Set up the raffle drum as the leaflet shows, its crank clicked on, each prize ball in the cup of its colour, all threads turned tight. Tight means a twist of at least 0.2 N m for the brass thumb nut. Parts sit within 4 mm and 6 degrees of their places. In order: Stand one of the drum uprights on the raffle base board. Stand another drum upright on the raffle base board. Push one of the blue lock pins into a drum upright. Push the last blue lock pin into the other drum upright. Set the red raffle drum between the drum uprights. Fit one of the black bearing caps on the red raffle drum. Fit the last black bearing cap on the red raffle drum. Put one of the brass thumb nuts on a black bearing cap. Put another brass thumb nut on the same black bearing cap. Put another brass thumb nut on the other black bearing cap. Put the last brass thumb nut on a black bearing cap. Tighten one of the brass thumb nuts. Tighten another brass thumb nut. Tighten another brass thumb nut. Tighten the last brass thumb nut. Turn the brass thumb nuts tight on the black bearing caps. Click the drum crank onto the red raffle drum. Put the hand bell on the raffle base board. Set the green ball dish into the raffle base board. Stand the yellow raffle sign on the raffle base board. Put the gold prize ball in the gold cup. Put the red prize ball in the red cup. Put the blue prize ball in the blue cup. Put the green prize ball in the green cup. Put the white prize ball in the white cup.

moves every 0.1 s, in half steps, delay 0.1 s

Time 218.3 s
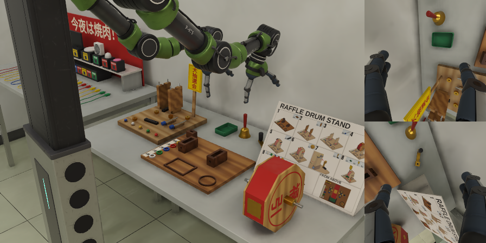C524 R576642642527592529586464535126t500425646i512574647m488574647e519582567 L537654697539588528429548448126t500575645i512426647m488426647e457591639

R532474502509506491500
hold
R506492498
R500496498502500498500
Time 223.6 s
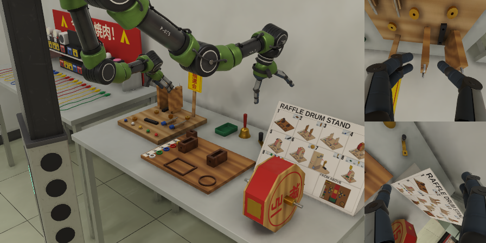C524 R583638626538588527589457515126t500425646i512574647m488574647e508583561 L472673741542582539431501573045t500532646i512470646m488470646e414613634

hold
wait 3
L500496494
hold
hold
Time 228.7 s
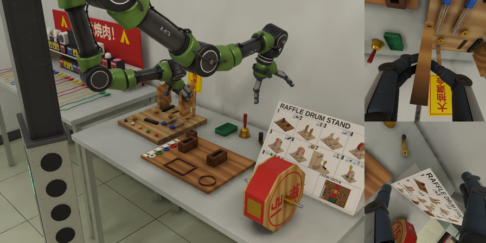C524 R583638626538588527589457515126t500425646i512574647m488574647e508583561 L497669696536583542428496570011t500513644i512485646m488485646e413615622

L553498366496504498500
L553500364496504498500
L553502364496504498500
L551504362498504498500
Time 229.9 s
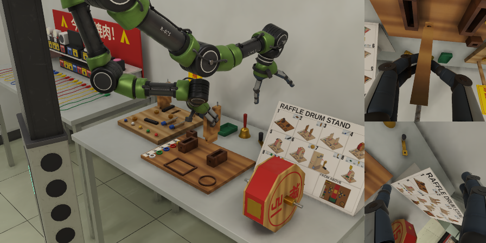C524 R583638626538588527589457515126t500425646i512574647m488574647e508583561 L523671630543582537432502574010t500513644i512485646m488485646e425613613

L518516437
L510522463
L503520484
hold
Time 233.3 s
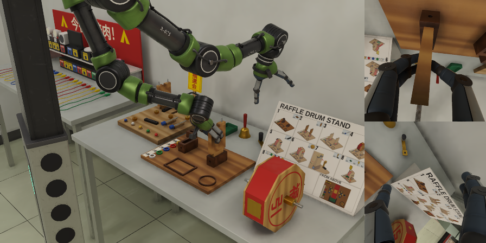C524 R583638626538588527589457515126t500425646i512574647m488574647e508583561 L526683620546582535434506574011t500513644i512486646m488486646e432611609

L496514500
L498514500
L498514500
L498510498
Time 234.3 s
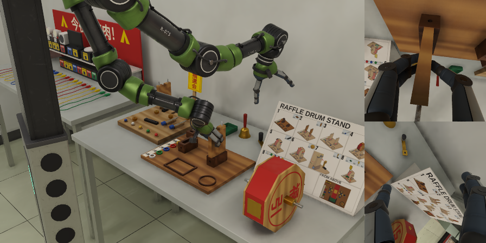C524 R583638626538588527589457515126t500425646i512574647m488574647e508583561 L526687620546582535434506575011t500514644i512486646m488486646e433610608

L496498500t500502500i500498500m500498500
L486482493t500503500i500497500m500497500
L471460482t500503500i500497500m500497500
L449448463500504500500t500513501i500488500m500488500
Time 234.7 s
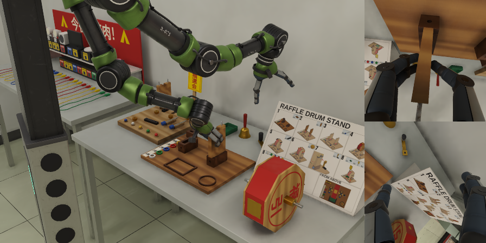C524 R583638626538588527589457515126t500425646i512574647m488574647e508583561 L525686619547582534434506575018t500517644i512482647m488482647e432611608

L427452457500506500500t500514501i500487500m500487500
L407472482502510500500
L397492523502510500500
L404504570502506502500
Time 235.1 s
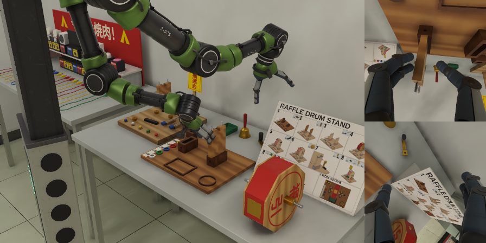C524 R583637626538588527589457515126t500425646i512574647m488574647e508583561 L513679614548582533437506578043t500530645i512470647m488470647e420614610

L420504601t500501500
L436500620500498502500
L444498628498496502500
L450494630500494502500
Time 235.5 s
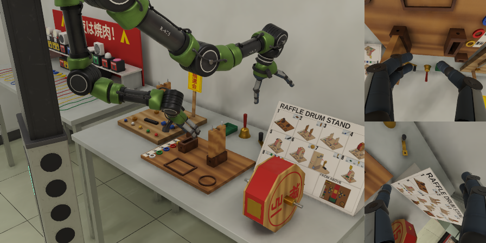C524 R583638626538588527589457515126t500425646i512574647m488574647e509582561 L500680631547582532438505579045t500532645i512469647m488469647e403616616

L455492631500494502500
L457492631
L457492633500496502500
L457492633502496502500
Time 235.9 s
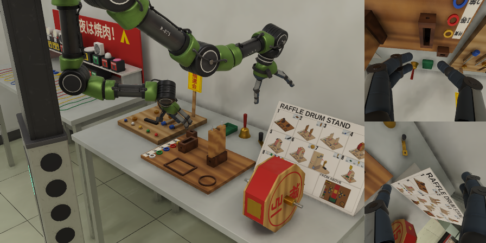C524 R583637626538588527589457515126t500425646i512574647m488574647e509582561 L493679652546583532436505577045t500532645i512469647m488469647e394615616

L459490633502496502500
L459490633504496502500
L459492633504496502500
L457492633504496504500
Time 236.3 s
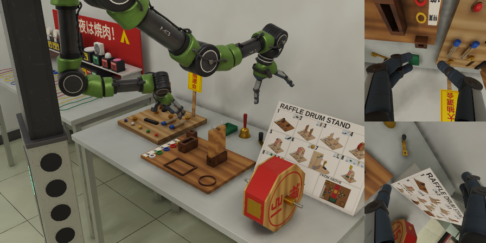C524 R583638626538588527589457515126t500425646i512574647m488574647e509582561 L486678674544584533435504576045t500532645i512469647m488469647e393615613

L457492633504496504500
L457492633506496504500
L457492633506496502500
L455492633506496502500
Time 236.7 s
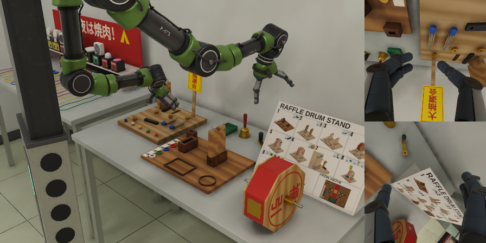C524 R583638626538588527589457515126t500425646i512574647m488574647e509582561 L479677696542584535434502575045t500532645i512469647m488469647e397616612

L455492633
L453492633504496502500
L453492633
L453492631504496500500
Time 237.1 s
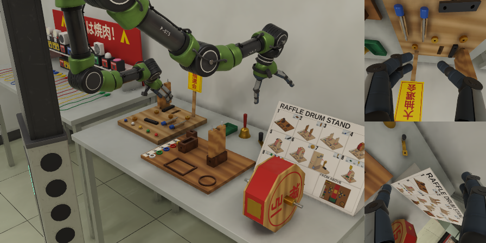C524 R583638626538588527589457515126t500425646i512574647m488574647e509582561 L471676719541583537432500574045t500532645i512469647m488469647e404616618

L452492629
L454490623
L456490617502498498500
L461490603
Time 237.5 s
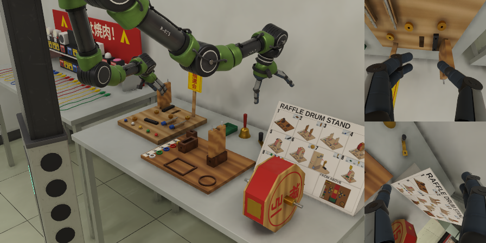C524 R583638626538588527589457515126t500425646i512574647m488574647e508583561 L463675740541583539432500573045t500532645i512469647m488469647e410615629

L466490586
L472492566502500498500
L479492549
L488494527
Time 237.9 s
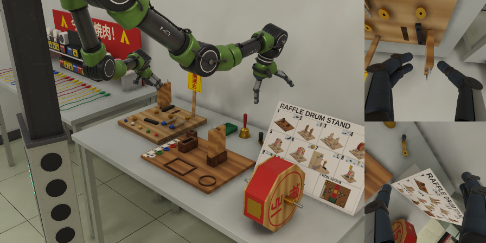C524 R583638627538588527589457515126t500425646i512574647m488574647e508583561 L458674755542582539432500573045t500532645i512469647m488469647e413612640

hold
hold
hold
hold
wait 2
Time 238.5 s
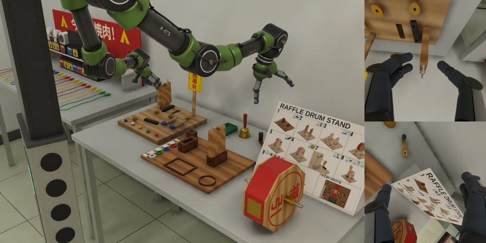C524 R583638626538588527589457515126t500425646i512574647m488574647e508583561 L457674757542582539431500573045t500532645i512469647m488469647e413611643

L502496496
hold
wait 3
L508514505t500495500i500505500m500505500
L517534513
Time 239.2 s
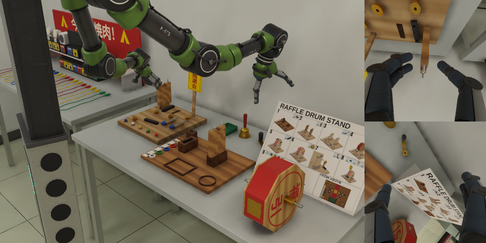C524 R583638626538588527589457515126t500425646i512574647m488574647e508583561 L457673757542582539431500573045t500532645i512469647m488469647e414611643

L530554524i500505500m500505500
L536564530t500496500i500505500m500505500
L536564530t500496499i500503499m500503499
L532558526t500483494i500513496m500513496
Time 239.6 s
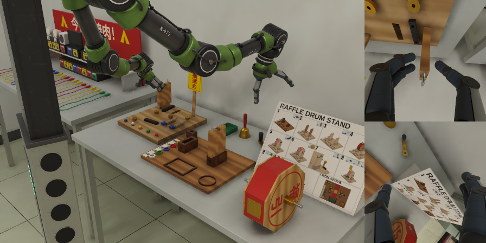C524 R583637626538588527589457515126t500425646i512574647m488574647e508583561 L461681761542582539431500573035t500526645i512474647m488475647e417608650

L525544518t500497499i500503499m500503499
L519532513t500488496i500511497m500511497
Lt500507503i500496502m500496502
Lt500506503
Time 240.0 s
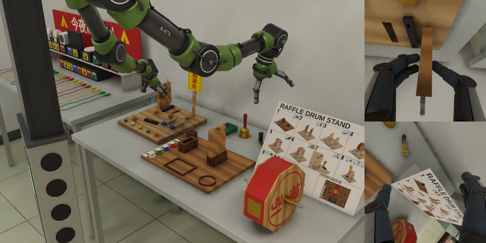C524 R583638627538588527589457515126t500425646i512574647m488574647e508583561 L466690765542582539431500573017t500517642i512482645m488482645e423602661

Lt500508503i500494502m500494502
Li500497501m500497501
Lt500501500
hold
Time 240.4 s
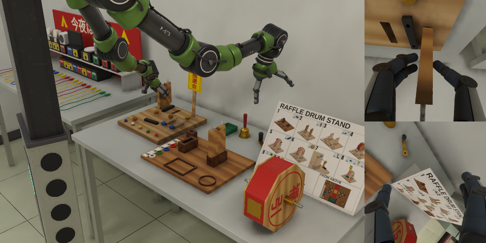C524 R583638626538588527589457515126t500425646i512574647m488574647e508583561 L467691766542582539432500573028t500523645i512478647m488478647e424600663

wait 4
Lt500496500i500505500m500505500
L498496496
Lt500496500i500505500m500505500
Lt500496500i500505500m500506500
Lt500496500i500505500m500505500
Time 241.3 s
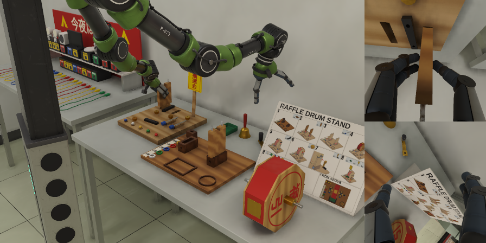C524 R583638626538588527589457515126t500425646i512574647m488574647e508583561 L467691766542582539431500573020t500520645i512482647m488482647e424600663

Lt500496501i500505500m500506500
Lt500499500i500501500m500501500
L498496496t500483492i500513494m500514494
Lt500468480i500525487m500526486
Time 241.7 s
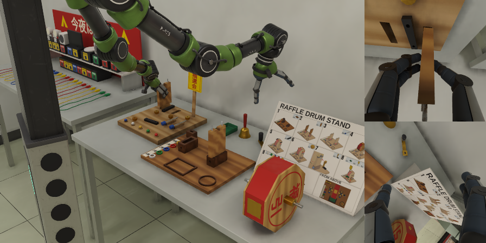C524 R583638626538588527589457515126t500425646i512574647m488574647e508583561 L467691766542582539431500573015t500518646i512485647m488485648e424600663

L498494496t500459470i500534480m500535479
L498482496t500461471
L498468496t500462473i500534480m500535479
L498458498
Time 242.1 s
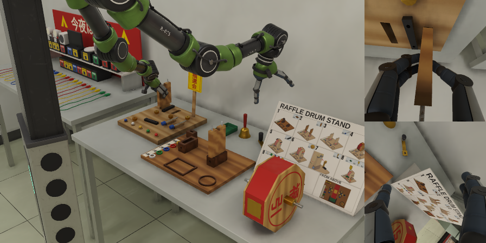C524 R583638627538588527589457515126t500425646i512574647m488574647e508583561 L467691765542582539432500573011t500514644i512486646m488486646e424601663

L498452498
L498446496
L501438490500498500500
L515438461
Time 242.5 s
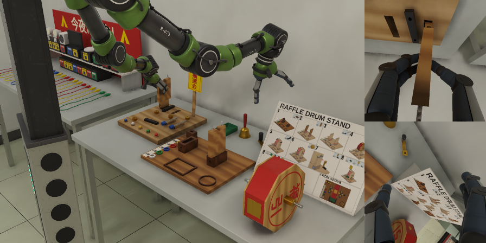C524 R583638626538588527589457515126t500425646i512574647m488574647e508583561 L466684766542582539431500573011t500514643i512486646m488486646e422604658

L529442426500498502500
L541456395
L546468377500500502500
L546478371
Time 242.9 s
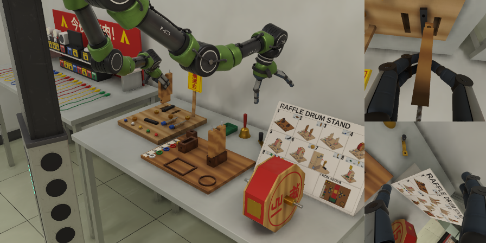C524 R583638627538588527589457515126t500425646i512574647m488574647e508583561 L470675757541582540431500572011t500514643i512486646m488486646e419609647

L543484367
L541488367
L539490365
L535492365500502498500
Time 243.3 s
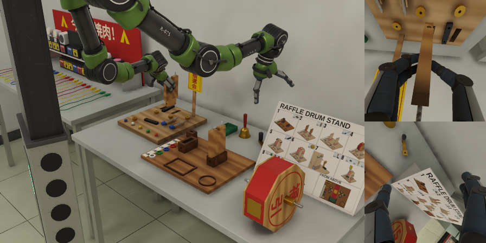C524 R583638626538588527589457515126t500425646i512574647m488574647e508583561 L478672735540583540431499572011t500514643i512486646m488486646e415614632

L533492364
L531492364500504498500
L529492364
L527494362498502498500
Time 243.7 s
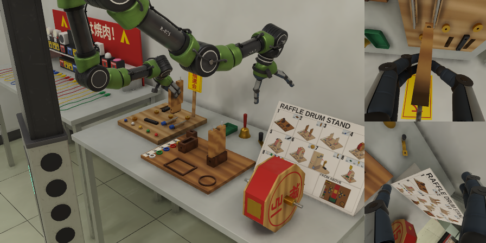C524 R583638626538588527589457515126t500425646i512574647m488574647e508583561 L484671713541582540431499572011t500514643i512486646m488486646e409615621

L525494362498502498500
L525494362498502496500
L523494362
L521494362498502496500
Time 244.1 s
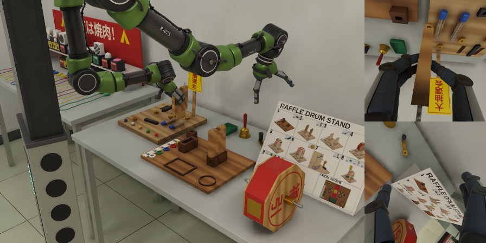C524 R583638626538588527589457515126t500425646i512574647m488574647e508582561 L489671691542582539432500573011t500514643i512486646m488486646e401616616

L521494362
L519496368496502496500t500463474i500535479m500536478
L518500375
L517504391496504496500
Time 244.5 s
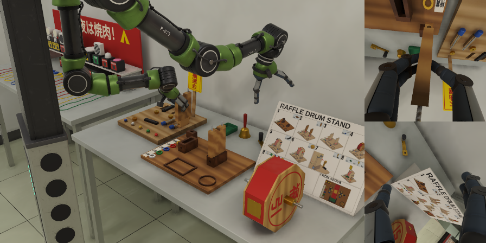C524 R583638626538588527589457515126t500425646i512574647m488574647e509582561 L493670668544581538432502573011t500514643i512486646m488486646e397616615

L514508409
L510518437
L506524464
L503520482
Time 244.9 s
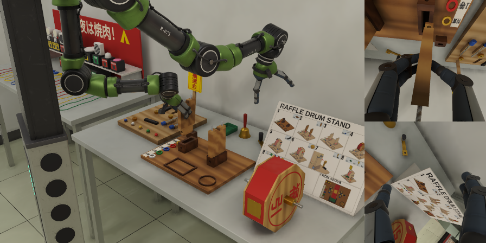C524 R583638626538588527589457515126t500425646i512574647m488574647e509582561 L496671652545581536433504574011t500514643i512486646m488486646e396616616

hold
hold
hold
hold
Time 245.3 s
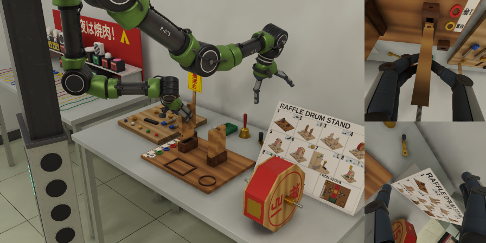C524 R583638626538588527589457515126t500425646i512574647m488574647e509582561 L496674650546581536434504575011t500514643i512486646m488486646e397616616

hold
L498498500
L498500502
hold
Lt500463475
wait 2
L498500498
L500506498
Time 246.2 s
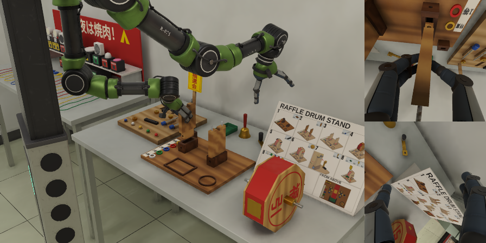C524 R583638626538588527589457515126t500425646i512574647m488574647e509582561 L496674651546582536434504575011t500514644i512486646m488486646e397616616

L500510498
L500512498
L498512498
L498514498
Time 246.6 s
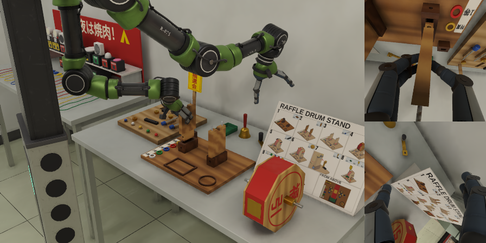C524 R583638626538588527589457515126t500425646i512574647m488574647e509582561 L497676651546582536434504575011t500514644i512486646m488486646e397616616

L498514498
L498514498
L498512498
L498512498
